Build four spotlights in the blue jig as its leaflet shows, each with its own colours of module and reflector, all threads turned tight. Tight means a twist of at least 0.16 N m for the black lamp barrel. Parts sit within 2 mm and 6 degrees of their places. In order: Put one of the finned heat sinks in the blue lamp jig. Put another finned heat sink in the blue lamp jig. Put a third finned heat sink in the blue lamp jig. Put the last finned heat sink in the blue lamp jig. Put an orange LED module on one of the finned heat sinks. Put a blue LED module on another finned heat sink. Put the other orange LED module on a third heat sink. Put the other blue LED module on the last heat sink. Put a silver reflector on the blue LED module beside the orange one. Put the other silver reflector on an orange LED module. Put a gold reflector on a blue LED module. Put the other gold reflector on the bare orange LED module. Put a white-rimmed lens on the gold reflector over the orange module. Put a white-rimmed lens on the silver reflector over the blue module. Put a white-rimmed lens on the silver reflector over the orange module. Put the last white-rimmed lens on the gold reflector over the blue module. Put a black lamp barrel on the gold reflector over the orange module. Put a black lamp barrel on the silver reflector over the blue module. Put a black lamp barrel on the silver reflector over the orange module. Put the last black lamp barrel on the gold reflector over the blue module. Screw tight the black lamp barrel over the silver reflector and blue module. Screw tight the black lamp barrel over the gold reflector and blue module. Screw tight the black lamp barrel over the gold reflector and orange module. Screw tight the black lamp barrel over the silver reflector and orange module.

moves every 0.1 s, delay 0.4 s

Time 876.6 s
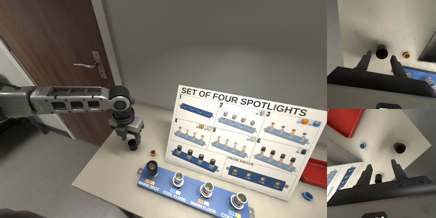C541 R616599262500600500552500415054e625529191 L468614328500600500595500468054e402543304

L500503500
L500501500
hold
L500500500500500500475
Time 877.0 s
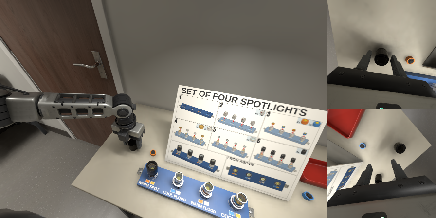C541 R616599261500600500552500415054e625529191 L468620328500600500595500468054e403546304

hold
hold
hold
hold
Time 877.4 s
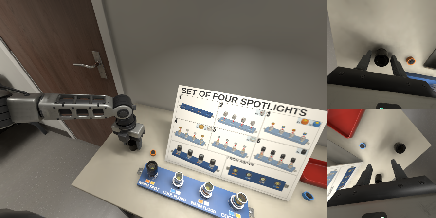C541 R616599261500600500552500415054e625529191 L468621328500600500595500468050e403546304

L500500500500500500490
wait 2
L501487499
L504474497e498488502
L514466490e503487506
L525465481e511489511
L533467475
L537471472
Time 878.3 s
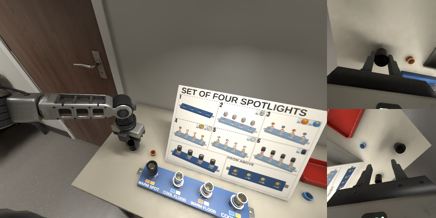C541 R616599261500600500552500415054e625529191 L469619328500600500595500468035e403546304

L539475469
L540478468
L540481467
L540485465
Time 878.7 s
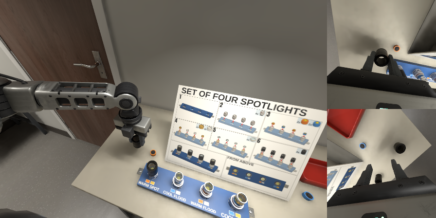C541 R616599262500600500552500415054e625529191 L478605321500600500595500468035e407541308

L540489465
L537495467e548501509
L530503473e539502505
L521511480
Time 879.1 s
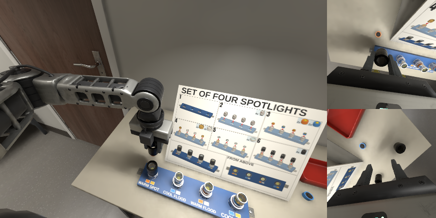C541 R616599261500600500552500415054e625529191 L495595308499600500595501468035e423541316

L511515489
L504516496
L501511500
L500505500
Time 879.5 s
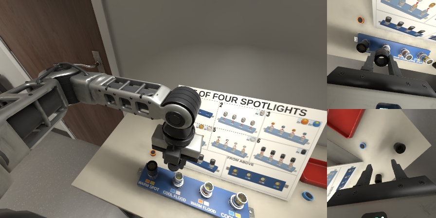C541 R616599262500600500552500415054e625529191 L510593294499600500595501468035e443541320

L500501500
hold
hold
L500503500
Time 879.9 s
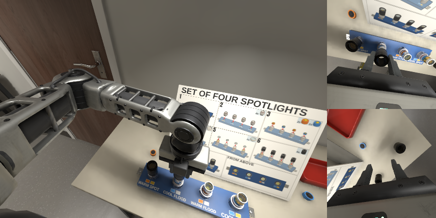C541 R616599262500600500552500415054e625529191 L513598291500600500595500468035e447545320

L500507500
L500511500
L500514500
L500517500
L500516500
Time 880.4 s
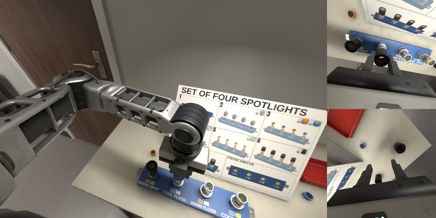C541 R616599261500600500552500415054e625529191 L513599291500600500595500468035e447545320

L500512500
L500509500
hold
L500501500
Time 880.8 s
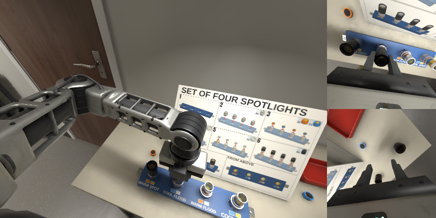C541 R616599261500600500552500415054e625529191 L513605291500600500595500468035e447548319

hold
hold
L500501500500500500515
hold
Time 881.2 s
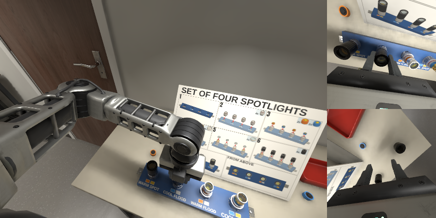C541 R616599262500600500552500415054e625529191 L513609291500600500595500468035e446550318

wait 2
R502500497500498500500 L500494500
R505501492500494500500 L500483500
R508502486500489500500 L499474503
R511502481500485500500 L498472506
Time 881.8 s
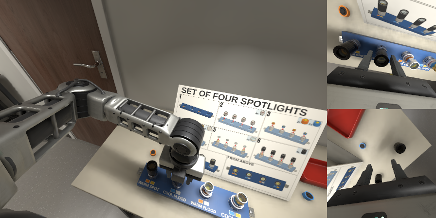C541 R616599261500600500552500415054e625529191 L513609291500600500595500468050e446550318

R512503479500483500500 L493478514500500500504
R513504479500482500500 L487487523
R513506481500482500500 L482495530
R513508484500483500500 L479502533e470493497
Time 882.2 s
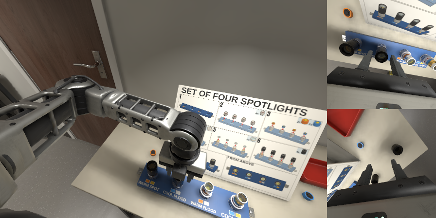C541 R618600258500600500559500419054e624529188 L513603292500600500595500468050e446547319

R512513488500485499500 L479506530e471494496
R511518495500486499500 L482506525
R509519500499490500500 L488505518
R506516504500495500500 L492504511
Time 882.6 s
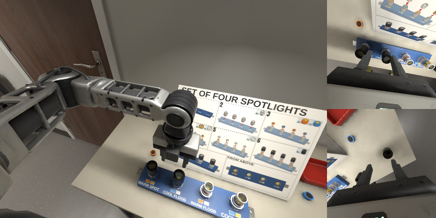C541 R624601250500600500578500437054e620527180 L508596300500600500595500468054e438543320

R503511504500498500500 L496502506
R502505502 L498501502
hold
R500500500
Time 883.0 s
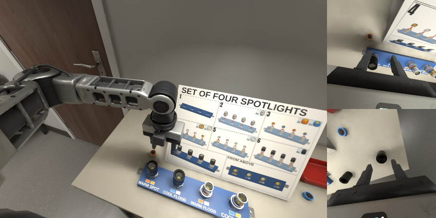C541 R628608247500600500589500454054e620527180 L501598311500600500595500468054e429541318

hold
hold
R500510500
R499519500
